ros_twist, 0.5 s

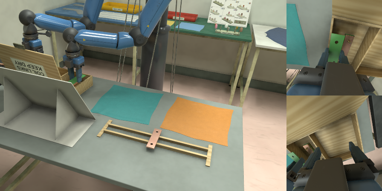R 517 -312 145, 0 0 -100, 0 -100 0, 94. L 437 -106 88, 0 0 -100, 22 -97 -1, 35. Base. Camera 1152 816 672, -71 -49 -51, -59 80 5

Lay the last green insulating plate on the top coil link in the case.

right_twist: {linear: {x: 0.000, y: 0.000, z: 0.000}, angular: {x: 0.00, y: 0.00, z: 0.00}}
right_gripper: {position: 0.094}
left_twist: {linear: {x: -0.001, y: -0.042, z: 0.000}, angular: {x: 0.00, y: 0.00, z: 0.00}}
left_gripper: {position: 0.027}
cmd_vel: {linear: {x: 0.000, y: 0.000}, angular: {z: 0.000}}
